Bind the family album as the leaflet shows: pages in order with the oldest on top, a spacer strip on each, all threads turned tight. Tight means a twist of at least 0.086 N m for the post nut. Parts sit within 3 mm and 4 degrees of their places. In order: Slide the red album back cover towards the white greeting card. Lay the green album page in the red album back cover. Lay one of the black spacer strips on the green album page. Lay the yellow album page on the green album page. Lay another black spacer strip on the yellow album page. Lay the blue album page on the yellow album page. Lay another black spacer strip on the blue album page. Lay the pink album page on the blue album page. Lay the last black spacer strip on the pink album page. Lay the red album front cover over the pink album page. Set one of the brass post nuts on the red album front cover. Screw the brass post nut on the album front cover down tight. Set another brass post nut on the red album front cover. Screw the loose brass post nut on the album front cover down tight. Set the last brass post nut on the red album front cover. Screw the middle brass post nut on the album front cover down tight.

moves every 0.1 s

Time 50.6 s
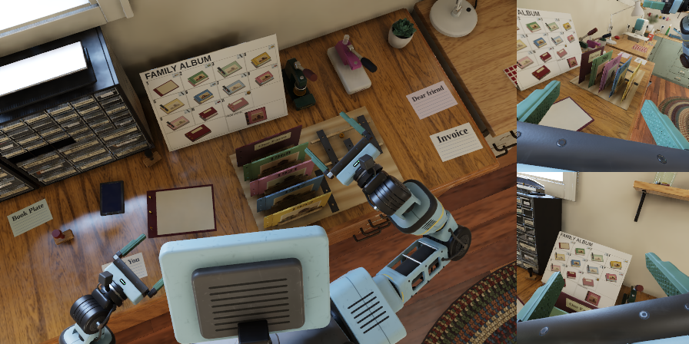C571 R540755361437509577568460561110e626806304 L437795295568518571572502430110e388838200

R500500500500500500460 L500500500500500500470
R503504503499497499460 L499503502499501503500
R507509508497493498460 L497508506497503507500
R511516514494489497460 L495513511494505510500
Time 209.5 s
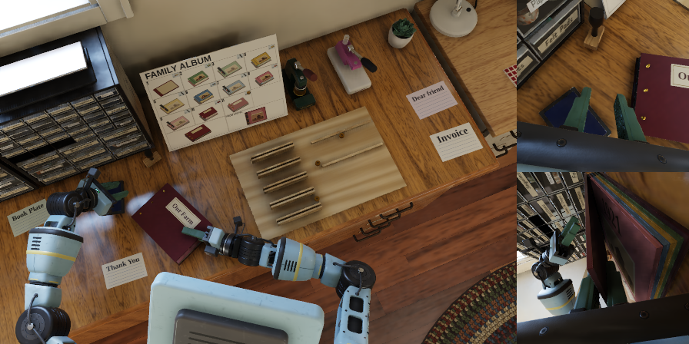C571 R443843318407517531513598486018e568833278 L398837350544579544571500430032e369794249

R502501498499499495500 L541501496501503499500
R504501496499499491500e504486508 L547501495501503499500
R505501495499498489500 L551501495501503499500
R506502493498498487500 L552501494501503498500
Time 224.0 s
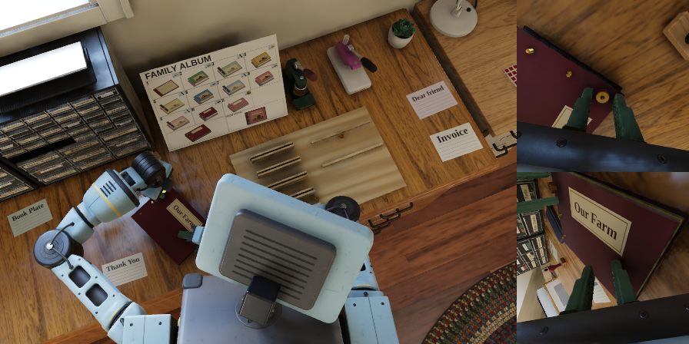C571 R442846315424561522558579483025e559818322 L426848352500600501530499595029e374791294

L499500500500449500500
L499500501500449499500
L500500501500460499500
L500500500500480500500
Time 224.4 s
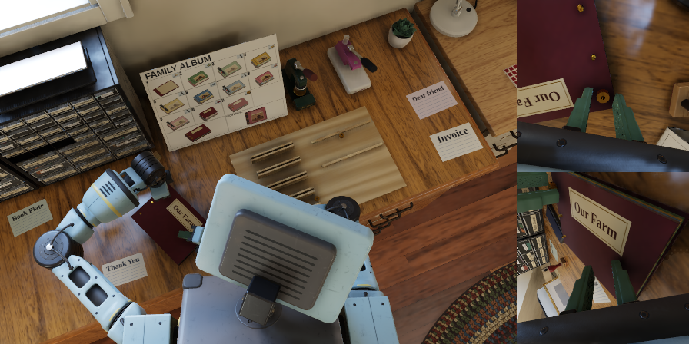C571 R442846315424561522558579483025e559818322 L426848352501600501462499592029e373791294

hold
hold
hold
L499502500500500500493
L498503500500504500471
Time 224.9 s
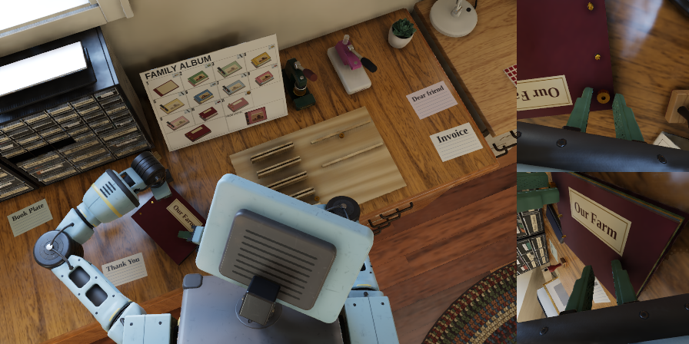C571 R442846315424561522558579483025e559818322 L426849352500600501458499591022e373791294

L499503500500523500500e499497499
L500501501500543500500
L500501501500553500500
L500501501500556501500
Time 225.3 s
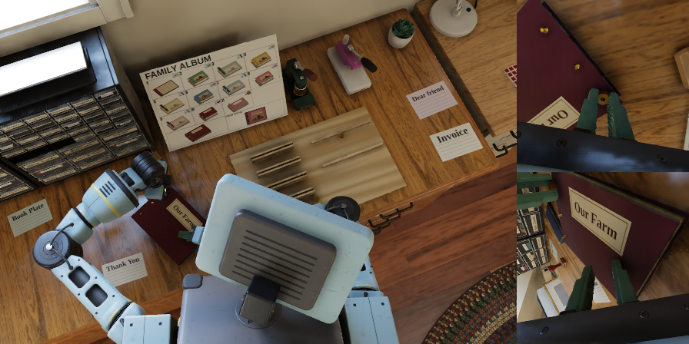C571 R442846315424561523558579483025e559818322 L425849352501600501509499600014e373791294

L500501501500556501500
L500501501500556500500e500497501
L500501501500555500500
L500501501501555500500
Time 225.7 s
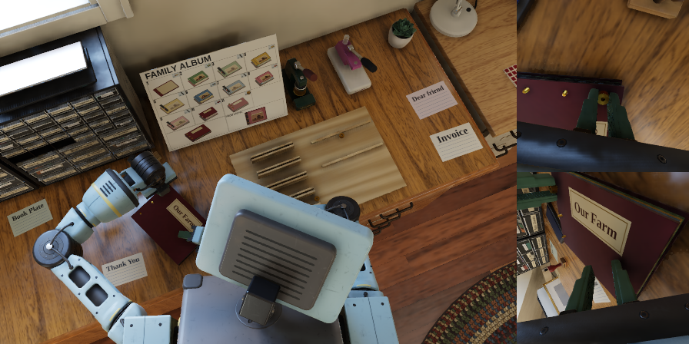C571 R442846315424561523558579483025e559818322 L425849352500600500579500561014e373790294

L500501501501556500500
L500501501500556500500e500498500
L500501501500556500500
L500501501500556500500
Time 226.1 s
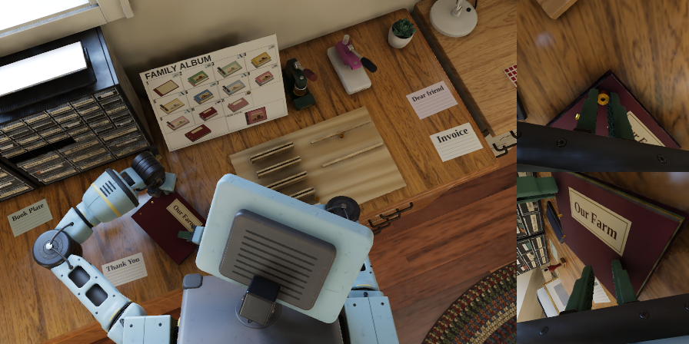C571 R442846315424561523558579483025e559818322 L425849352500600500596500473014e373790294

L500501501501556500500
L500501501501555500500e500497500
L500501501500555500500
L500501501500556500500
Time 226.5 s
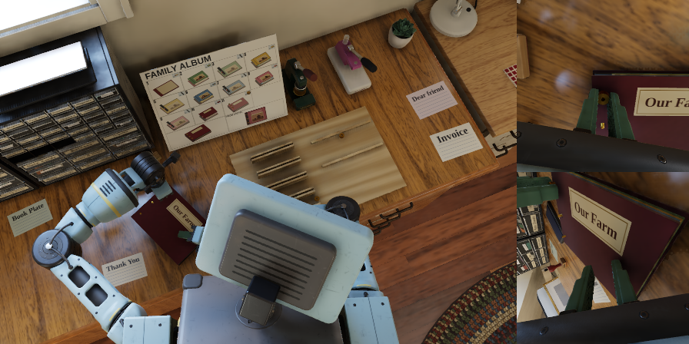C571 R442846315424561523558579483025e559818322 L425849352500600501555500416014e373789294

L500501501500556500500
L500501501501556500500e499498499
L500501501501556500500
L500501501500556500500
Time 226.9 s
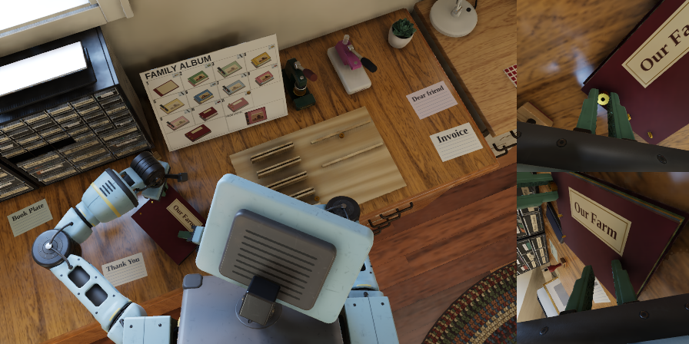C571 R442846315424561523558579483025e559818322 L425849352501600501465501406014e373789294

L500501501500555500500
L500501500501555500500e500498500
L500501500501556500500
L500502500500556500500
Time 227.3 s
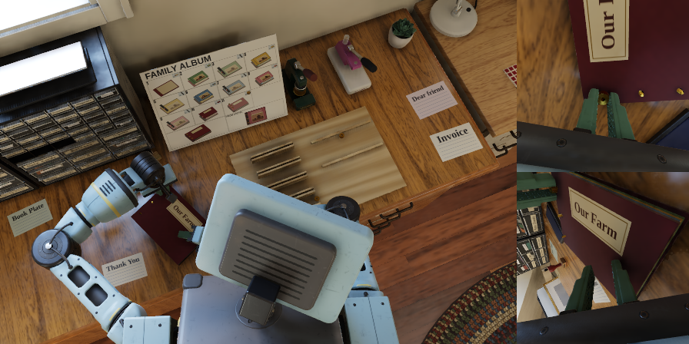C571 R442846315424561523558579483025e559818322 L425849352501600501407501462014e373789294

L500502500500556501500
L500502500500556501500e500499500
L500502500500556500500
L500502500500551500500
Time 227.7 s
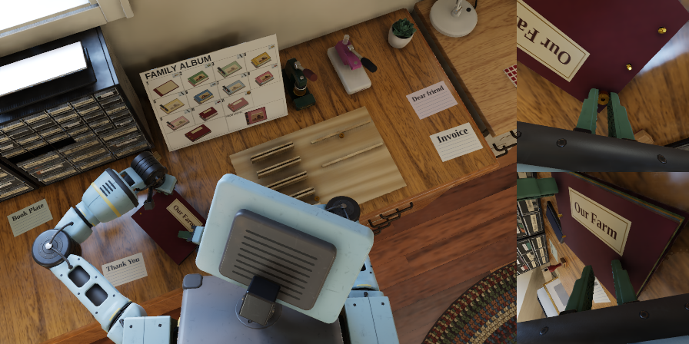C571 R442846315424561523558579483025e559818322 L425849352501600501409500542014e373789294

L500502500500533500500
hold
hold
hold
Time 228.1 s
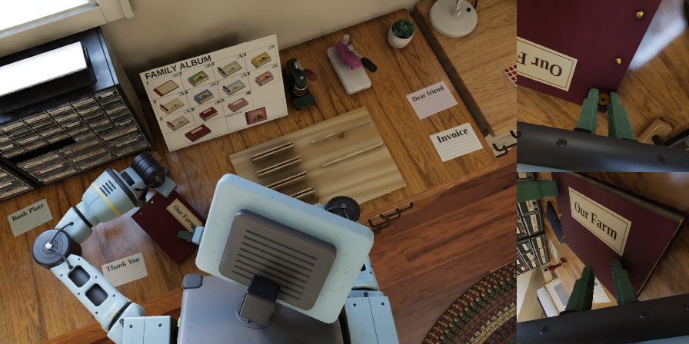C571 R442846315424561523558579483025e559818322 L425849352501600501419500559014e373789294

L500502500500478500510e499497499
L500502500500456500509
L500500501500448500500
L500500500500448500500
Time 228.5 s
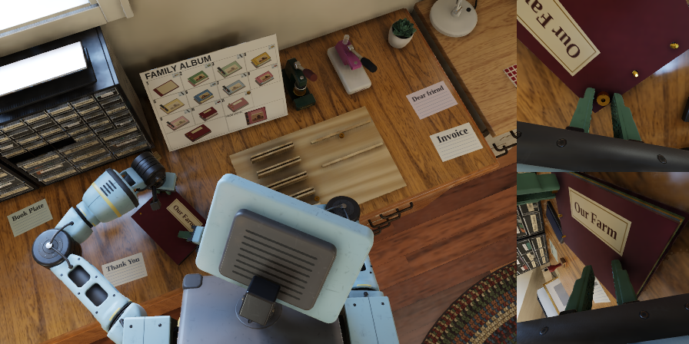C571 R442846315424561522558579483025e559818322 L426849352500600501400500502024e373789294

L500500500500447500500
L499500500500447499500e499499499
L499500501500447499500
L500500501500447500500
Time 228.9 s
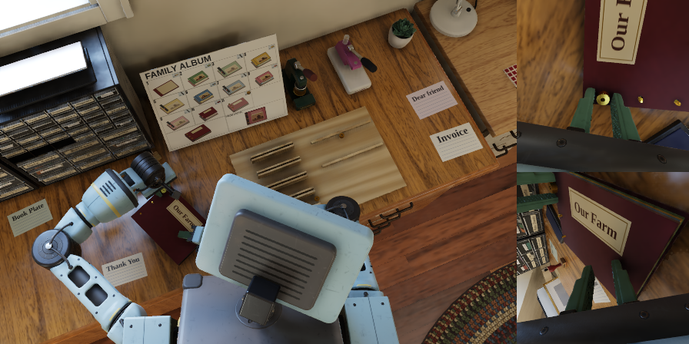C571 R442846315424561523558579483025e559818322 L425849352500600501428501431023e373789294

L500500500499447500500
L500500500500448499500e500499500
L500500500500447499500
L500500500500447500500
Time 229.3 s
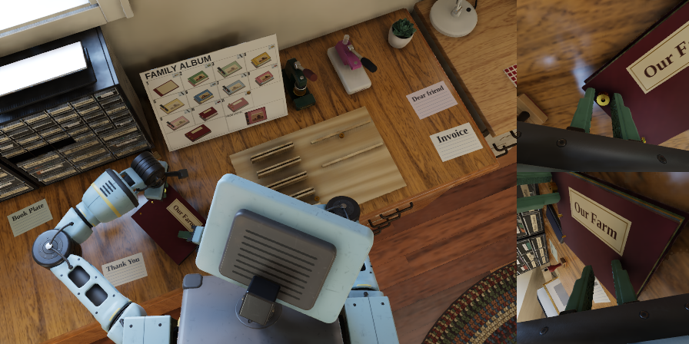C571 R442846315424561523558579483025e559818322 L425849352501600501497501400023e373789294

L500501500499447500500
L500501500500447500500e499499499
L500501500500448500500
L500500500500448500500
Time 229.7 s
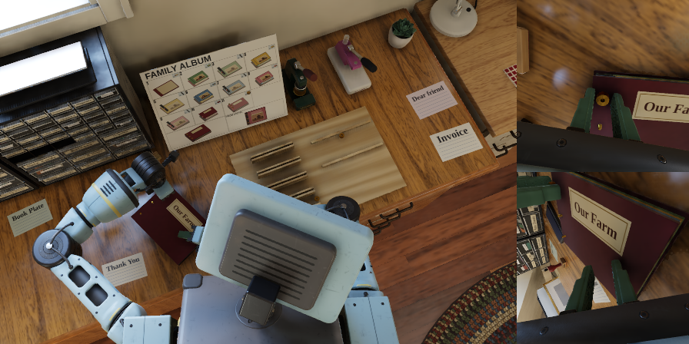C571 R442846315424561522558579483025e559818322 L426849352500600501568501427023e373790294

L500500501500447499500
L499500501500447499500e500499500
L499500500499447500500
L500500500500447500500
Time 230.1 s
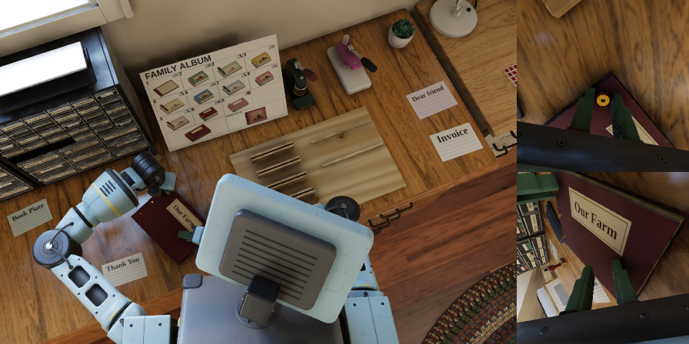C571 R442846315424561522558579483025e559818322 L425849352500600501599500487023e373790294

L500501500500447500500
L500501500500448500500
L500500501500448500500e500500500
L500500500500447500500
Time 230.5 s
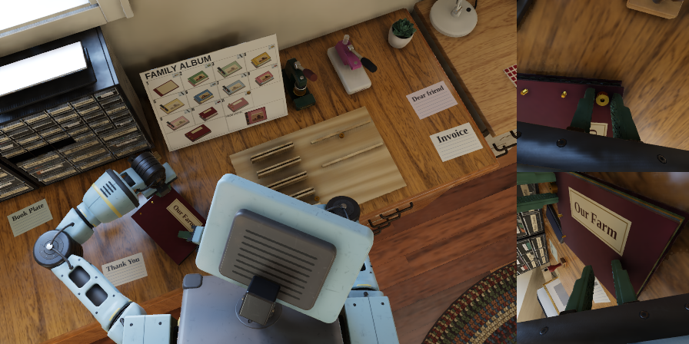C571 R442846315424561522558579483025e559818322 L425849352500600501573499568023e373791294

L500500500500447499500
L500500500500448499500e499499499
L500500500499447500500
L500500501499447500500
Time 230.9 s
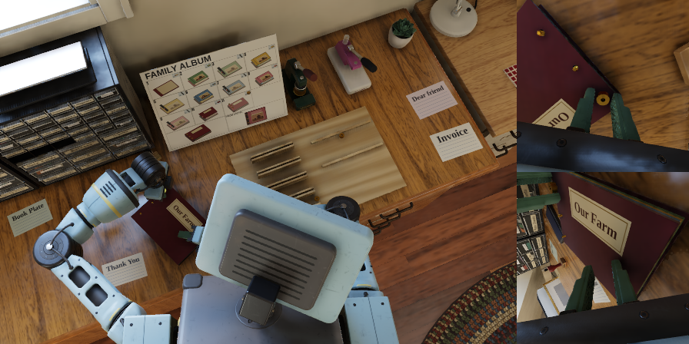C571 R442846315424561522558579483025e559818322 L426849352500600501504499600023e373791294

L500500501500447500500
L499501500500455500477e499499499
L500501500500491500500
L500500500500530500500
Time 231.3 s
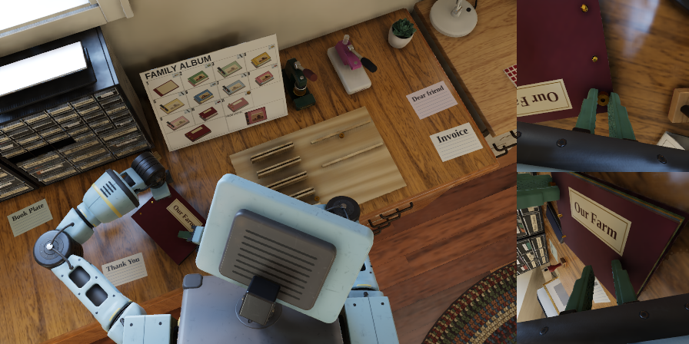C571 R442846315424561523558579483025e559818322 L425849352500600501469499595015e373791294

L500500501500549500500
L500500501500552500500
L500500501500553500500e499497499
L500500501500553500500
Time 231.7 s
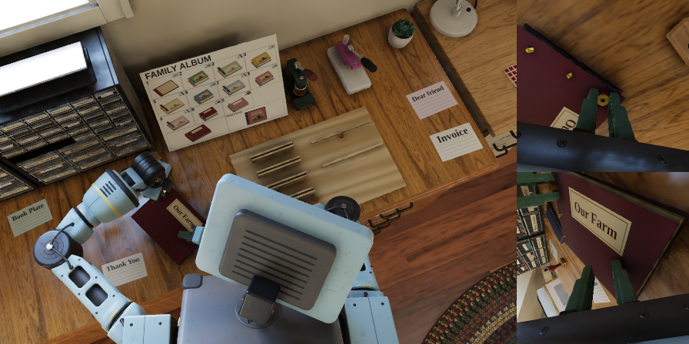C571 R442846315424561523558579483025e559818322 L425849352500600501545499589015e373791294

L500500501500552500500
L500500501500552500500
L500500501500553500500e499497499
L500500501501553500500
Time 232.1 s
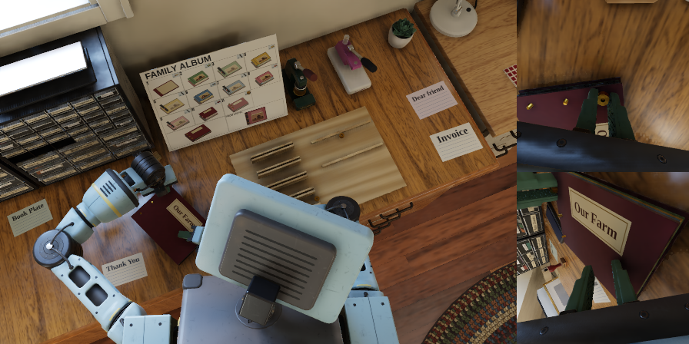C571 R442846315424561523558579483025e559818322 L425849352500600500595499532015e373790294

L500500501501553500500
L500500501501553500500
L500500501500552500500
L500500501500552500500e500497501
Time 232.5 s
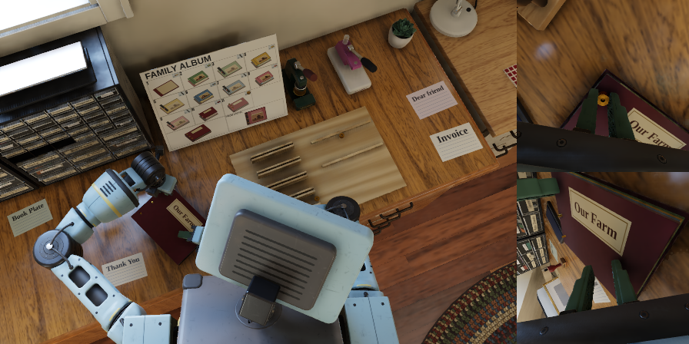C571 R442846315424561523558579483025e559818322 L425849352500600500590500456015e373791294

L500500501501553500500
L500500501501553500500
L500500501500553500500
L500500501500553500500e500497500
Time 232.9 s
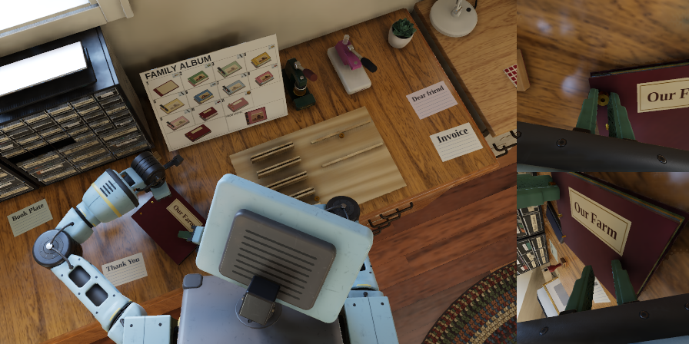C571 R442846315424561523558579483025e559818322 L425849352500600500533500406015e373790294

L500500501501552500500
L500500501501552500500
L500500500501552500500
L500500500500553500500
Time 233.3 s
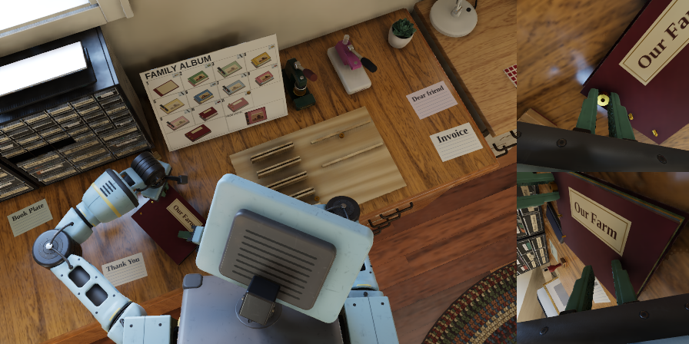C571 R442846315424561523558579483025e559818322 L425849352501600501466501406015e373790294

L500500500500553500500e500497500
L500500501500553500500
L500500501501552501500
L500499501501552501500
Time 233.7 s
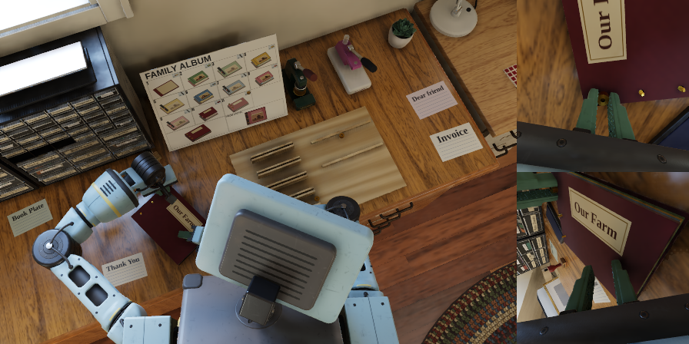C571 R442846315424561523558579483025e559818322 L425849352500600501410501457015e373789294

L500499500500553500500e499497499
L500499500500553500500
L500499500500553500500
L500499500500549500500
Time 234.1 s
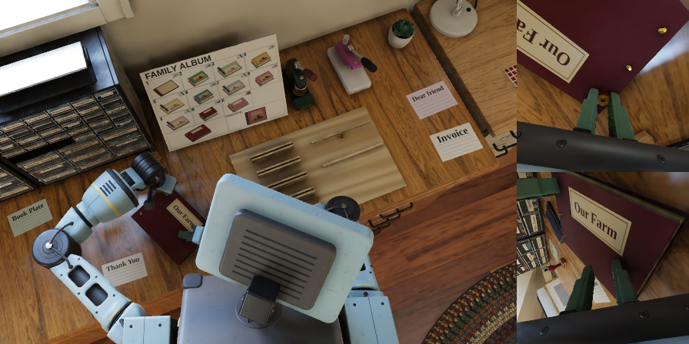C571 R442846315424561522558579483025e559818322 L425849352501600501409500542015e373789294

L500499500500531500500
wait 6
L500498500
hold
hold
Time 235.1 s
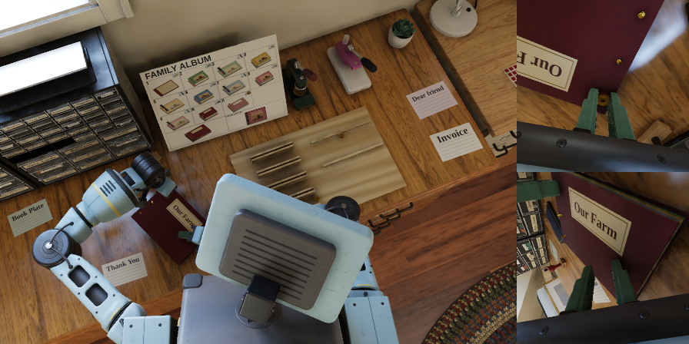C571 R442846315424561522558579483025e559818322 L425849352500600501418500558015e373789294

L500499500500479500510e499496499
L500499500500457500508
L500499500500448500500
L499501500499447500500
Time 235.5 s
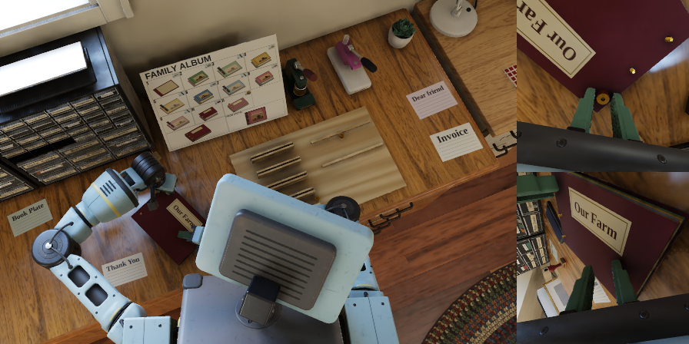C571 R442846315424561523558579483025e559818322 L425849352500600501401500511023e373788294

L500501500499447499500
L500501500500447499500e499500499
L499500500500448500500
L500499500500448500500
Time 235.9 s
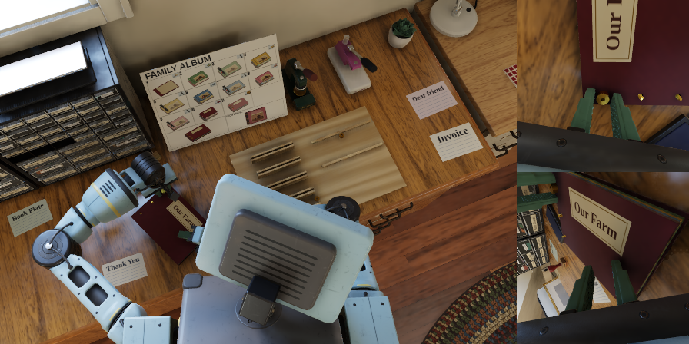C571 R442846315424561523558579483025e559818322 L425849352500600501422501438023e373789294

L500500500500448500500e500499500
L500501500500448500500
L500500500500447499500
L500500500500447499500
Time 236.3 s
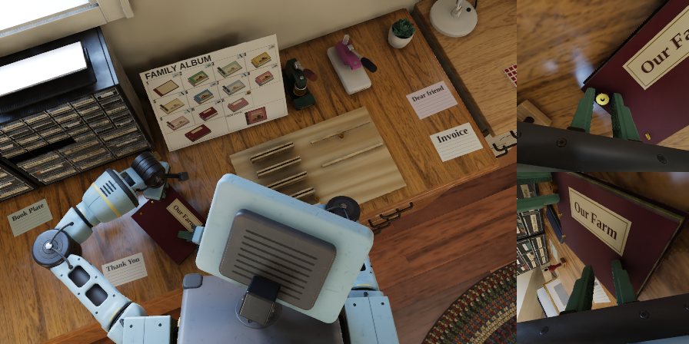C571 R442846315424561522558579483025e559818322 L426849352500600501488501401023e373789294

L499500500500448500500e500499500
L500500500499448500500
L500500500500448499500
L500500500500447500500
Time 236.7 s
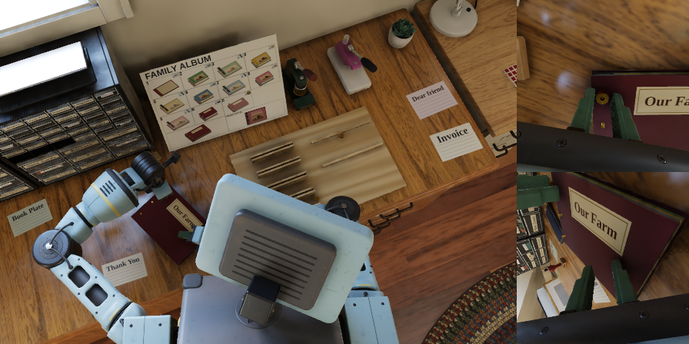C571 R442846315424561522558579483025e559818322 L425849352501600501561500421023e373790294

L500500500500447500500e499499499
L500501501500448500500
L499500501500447500500
L500500500500447499500
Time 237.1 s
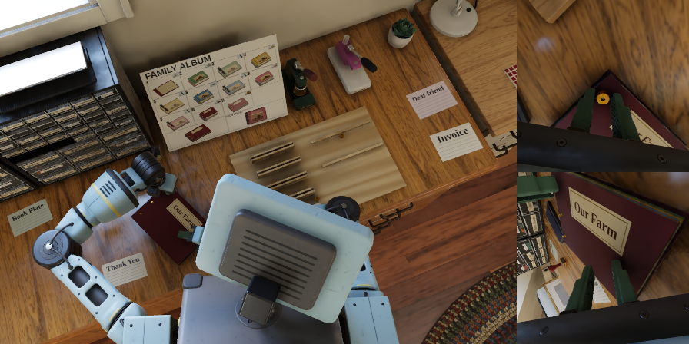C571 R442846315424561522558579483025e559818322 L425849352500600501599500487023e373790294

L500500500500448499500e500499500
L500500500499448500500
L500500501499447500500
L500501500500447500500
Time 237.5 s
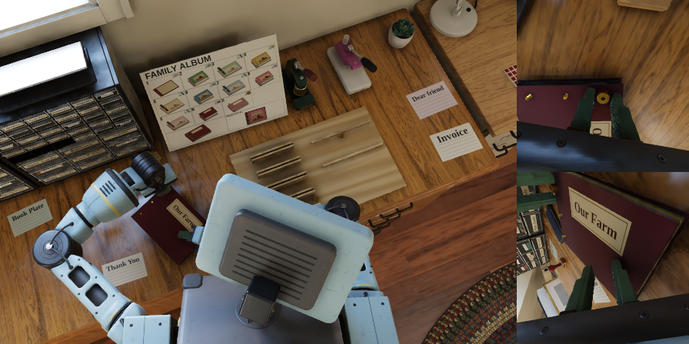C571 R442846315424561522558579483025e559818322 L425849352500600500580500560023e373790294

L500500500500447500500e499499499
L500500500500448500500
L500500501500448500500
L500500500500447499500
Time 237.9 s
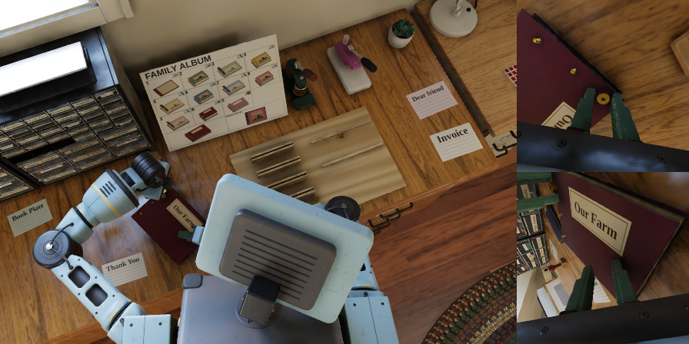C571 R442846315424561522558579483025e559818322 L425849352500600501524499597023e373791294

L500500500500447499500e500499500
L499501500500454500477
L500500501500491500500
L500500500500530500500
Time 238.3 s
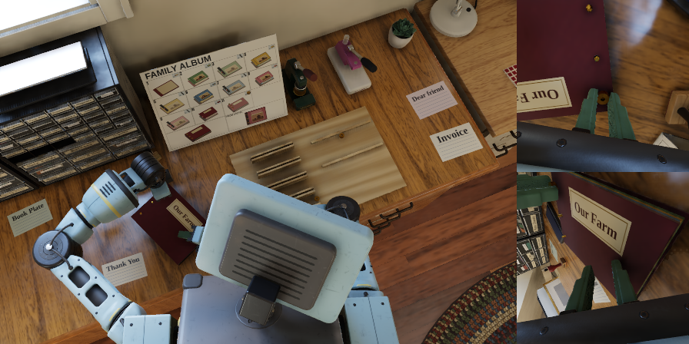C571 R442846315424561522558579483025e559818322 L425849352500600501458499591016e373791293

L500500500500549500500
L500500500500553500500
L500500500500553500500e501496502
L500500500500553501500
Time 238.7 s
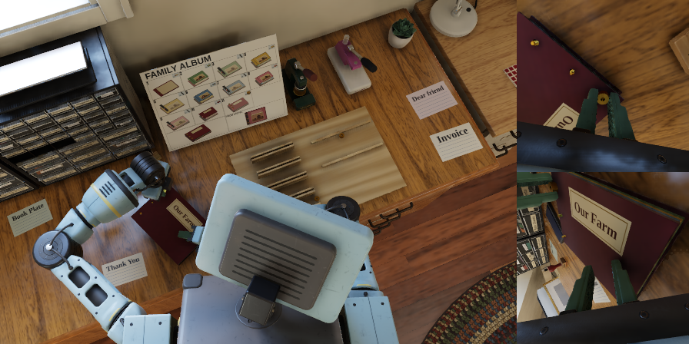C571 R442846315424561522558579483025e559818322 L425849352501600501527499596015e373790294

L500500500500553501500
L500500500500553500500
L500500500500552500500
L500500500500552500500e500497500
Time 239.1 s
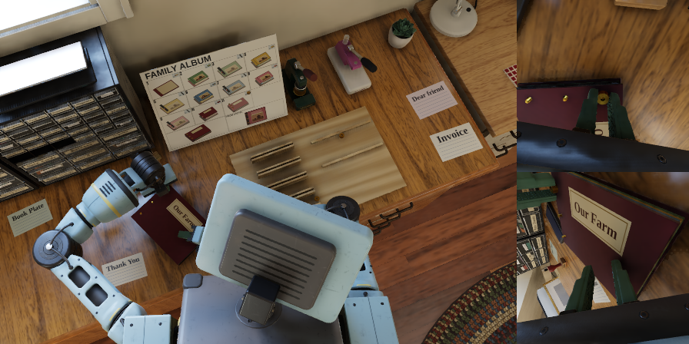C571 R442846315424561522558579483025e559818322 L425849352500600501591499541015e373791294

L500500500500552500500
L500500500500553500500
L500500500500553500500
L500500500500553500500e500497500
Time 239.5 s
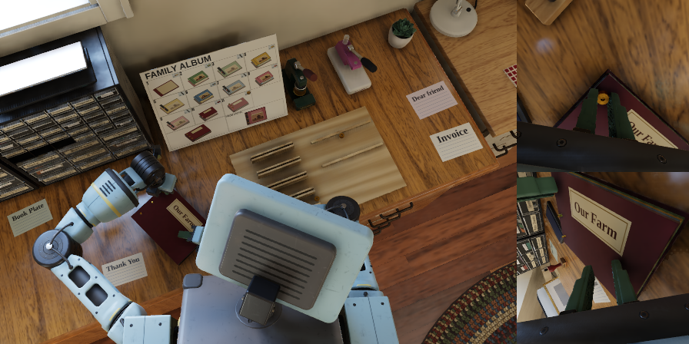C571 R442846315424561522558579483025e559818322 L425849352501600500594500465015e373790294

L500500500501553500500
L500500500501552500500
L500500500501552501500
L500500500500553501500
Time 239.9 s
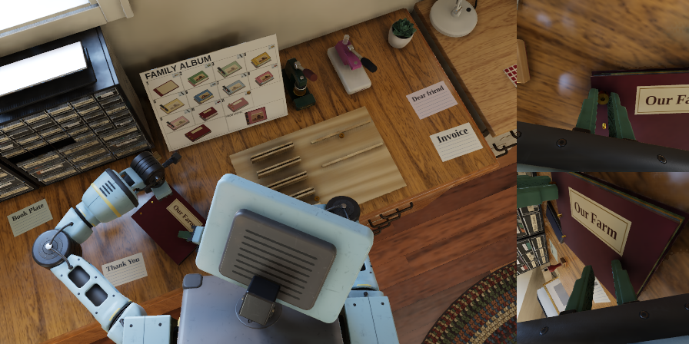C571 R442846315424561522558579483025e559818322 L425849352501600501542501409015e373790294

L500500500500552500500e499497499
L499499500500552500500
L499499500500553500500
L500499500500553500500
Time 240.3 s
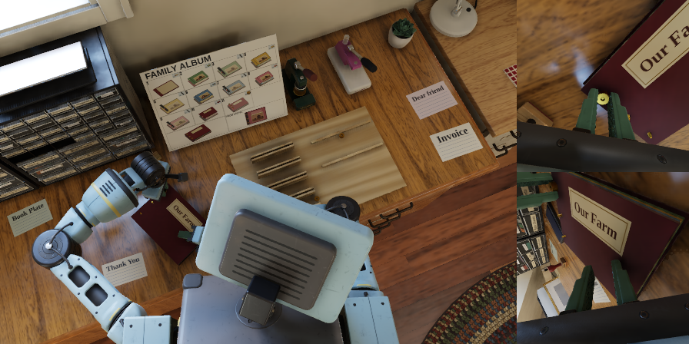C571 R442846315424561522558579483025e559818322 L425849352501600501465501406015e373789294

L500499500500552500500
L500499500501552500500e499496499
L500499500501553500500
L500499500500553501500
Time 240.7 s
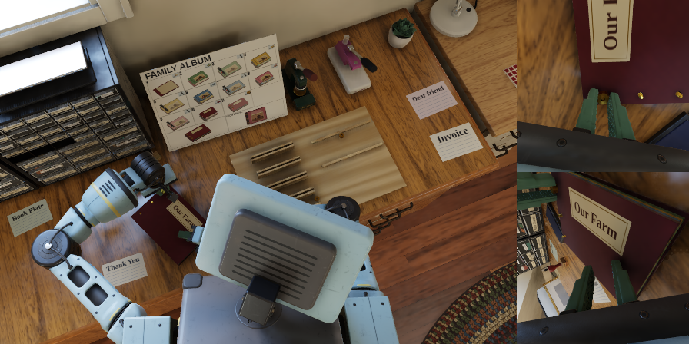C571 R442846315424561522558579483025e559818322 L425849352501600501409501458015e373789294

L500499500500553501500
L500499500500553500500
L500499500500552500500e499497499
L500499500500549500500
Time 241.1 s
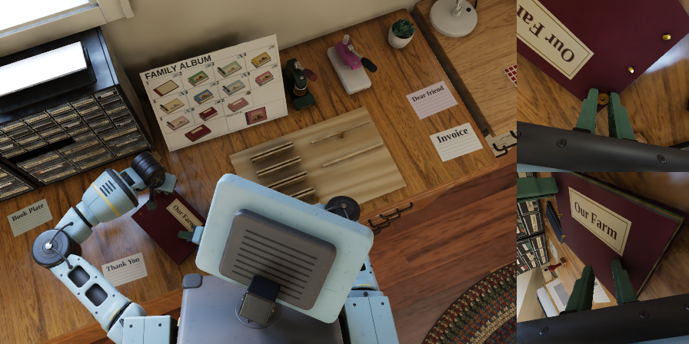C571 R442846315424561522558579483025e559818322 L425849352500600501406500534015e373789294

L500499500500531500500
L500499500500511500500
hold
hold
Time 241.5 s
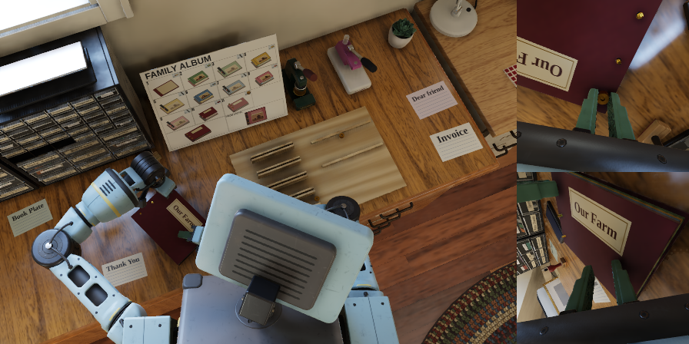C571 R442846315424561522558579483025e559818322 L425849352500600500419500558015e373788294

L500499500500478500510
L500499500500457500508
L500500500500448500500e499498499
L500501500500447500500
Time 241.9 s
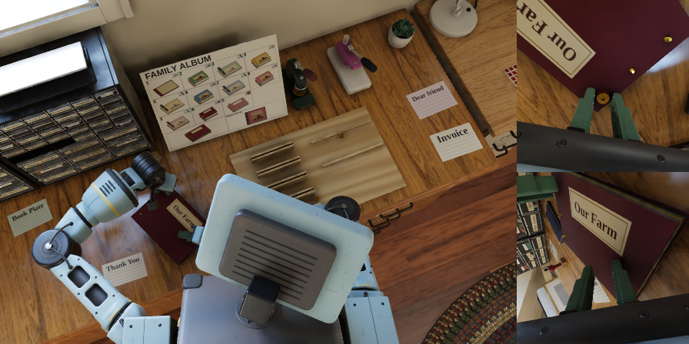C571 R442846315424561522558579483025e559818322 L425848352500600501402500521023e373788294

L500500501500447500500
L500500500500448499500
L499501500500448499500
L499501500499447500500e499498499
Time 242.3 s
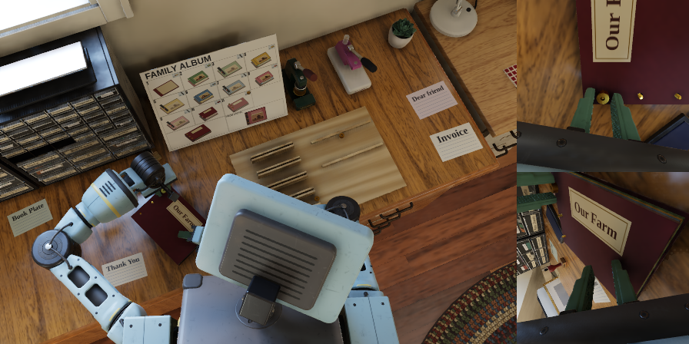C571 R442846315424561522558579483025e559818322 L425848352501600501416501446023e373789293

L500500500499447500500
L501500501500447500500
L500501500500447500500
L500500500500448500500
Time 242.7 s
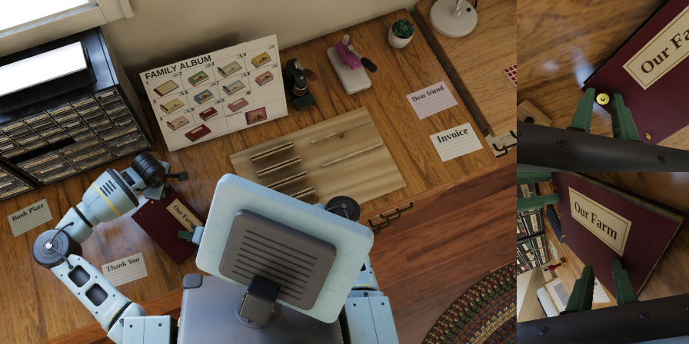C571 R442846315424561522558579483025e559818322 L426849352500600501488501401023e373789294

L500500500500448499500e498498498
L500500500500448499500
L499500500500447500500
L499500501500447500500
